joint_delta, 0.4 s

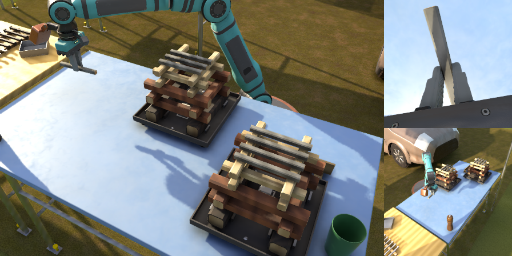R joints 46 21 67 0 91 43, 621 -581 174, 0 0 -100, 100 2 0, 14. Base. Camera 1428 260 849, -67 -30 -68, -41 91 -1

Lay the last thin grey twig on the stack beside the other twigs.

R466406574501523545495
